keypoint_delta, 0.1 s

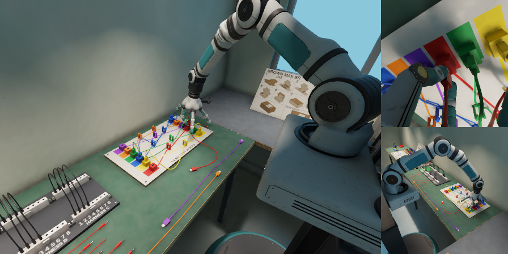R 30 545 915, -10 100 -1, -50 -5 -86, 79, tips 0 -7 146, 111 -36 129, 69 94 130, -3 19 147, -110 -36 130. Base. Camera 1367, 4 54 84, 100 -7 0

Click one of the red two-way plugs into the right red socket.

R500502500492499487507500513t500512492i501501500m500500499r504480491l499500499
